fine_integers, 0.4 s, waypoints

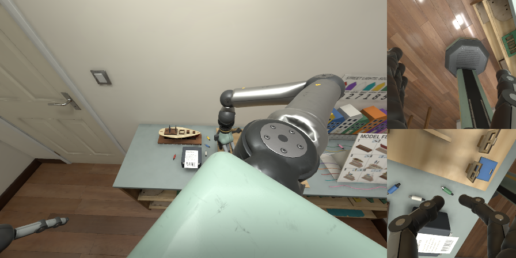R 222 -474 138, -15 7 -99, -87 46 17, 20, tips 0 -19 145, 23 103 129, 0 18 147, -23 102 129. L 431 222 303, 0 0 -100, 0 -100 0, 126, tips 0 76 145, 23 -74 147, 0 -74 147, -23 -74 147. Base. Head -51 49. Camera 102 -63 768, 41 -51 -75, -78 -63 0
22184,-47429,13843,15747,-26062,-2147,1976,0,-1944,14475,2303,10273,12911,0,1802,14662,-2303,10247,12898,43139,22160,30315,-31410,-15,35,12610,0,7574,14486,2303,-7405,14655,0,-7405,14655,-2303,-7405,14655,0,0,0,-8886,8497

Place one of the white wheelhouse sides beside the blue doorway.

10264,-49181,10527,9436,-29285,-2424,1969,0,-1959,14471,2303,10271,12925,0,1812,14657,-2303,10190,12946,43167,22194,30291,-31413,-15,42,12610,0,7574,14486,2303,-7405,14655,0,-7405,14655,-2303,-7405,14655,12,4,2,-8868,8499
